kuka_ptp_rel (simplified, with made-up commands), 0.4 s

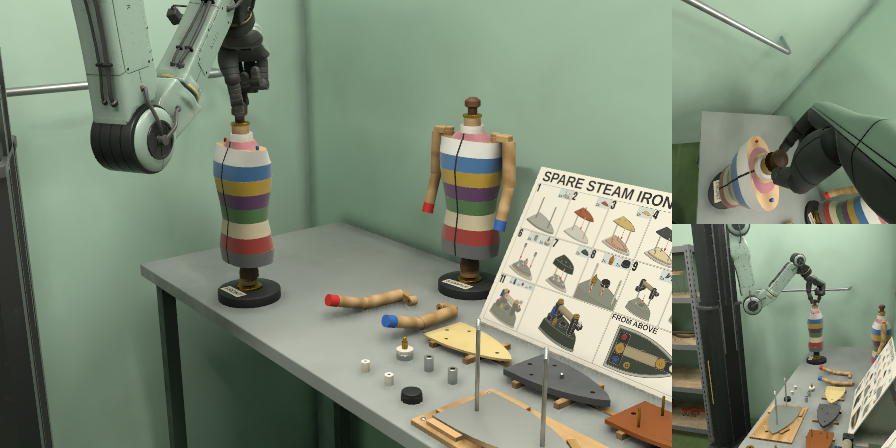R joints -46 0 137 12 -101 -15, 323 335 375, 1 -1 -100, 40 92 0, 15, tips 17 31 148, 21 77 150, 8 54 85, -14 50 75. Torso joints 825. Base. Camera 44 -1259 598, 27 93 -27, 96 -28 -2

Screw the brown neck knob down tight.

PTP_REL {A1 0.17, A2 0.03, A3 -0.07, A4 0.13, A5 0.00, A6 -0.09}
GRIP(20.2)
SET_thumb({thumb_x 0.0, thumb_y -2.1, thumb_z 0.0})
SET_index({index_x -0.2, index_y 2.1, index_z 0.0})
